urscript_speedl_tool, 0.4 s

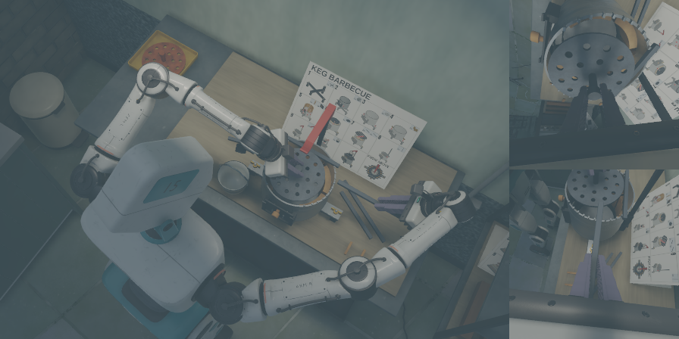R 406 1367 472, -48 82 30, 52 -1 85, 12. L 177 1390 586, 52 85 5, 2 -7 100, 23. Base. Camera 1683, 3 92 39, 100 -3 0

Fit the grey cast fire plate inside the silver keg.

speedl(in_tool([0.000, 0.000, 0.000, 0.00, 0.00, 0.00]), a=5) # right
rq_move(255) # right
speedl(in_tool([0.041, 0.009, 0.088, 0.06, 0.06, -0.04]), a=5) # left
rq_move(255) # left
set_base([0.000, 0.000, 0.000])
